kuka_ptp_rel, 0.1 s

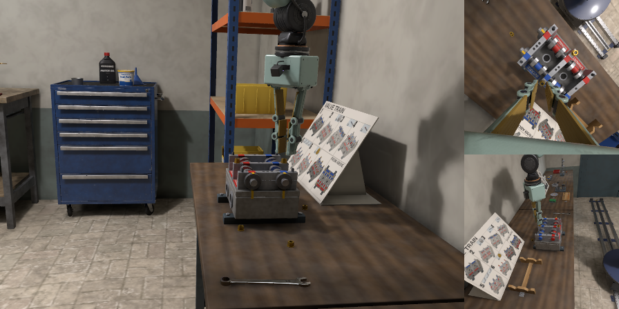R joints 77 49 91 0 39 154, 223 -836 189, 0 0 -100, 78 62 0, 23. Torso joints 224. Base. Camera -879 -543 427, 96 -13 -23, -12 -99 3

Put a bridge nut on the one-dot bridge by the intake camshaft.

PTP_REL {A1 0.10, A2 0.21, A3 -1.16, A4 0.02, A5 0.87, A6 -5.69}
GRIP(33.5)
